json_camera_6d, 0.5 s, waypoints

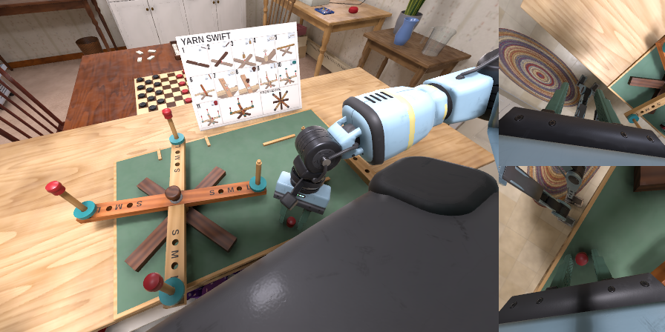R 105 136 509, -11 81 58, -92 -30 24, 35. L -405 218 195, 1 62 78, 64 -61 48, 49. Base. Head -30 51. Camera 1312, 0 -62 -78
{"right": {"position": [0.105, 0.136, 0.509], "rotation": [-0.371, 0.506, -0.779, -0.922, -0.303, 0.242], "gripper": 0.035}, "left": {"position": [-0.405, 0.218, 0.195], "rotation": [-0.772, -0.496, 0.398, 0.636, -0.608, 0.475], "gripper": 0.049}, "base": [0.000, 0.000, 0.000], "head": [-0.530, 0.896]}

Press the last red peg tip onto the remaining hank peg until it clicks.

{"right": {"position": [0.105, 0.136, 0.509], "rotation": [-0.371, 0.507, -0.778, -0.922, -0.304, 0.242], "gripper": 0.025}, "left": {"position": [-0.405, 0.218, 0.195], "rotation": [-0.771, -0.500, 0.395, 0.637, -0.610, 0.472], "gripper": 0.049}, "base": [0.000, 0.000, 0.000], "head": [-0.521, 0.892]}
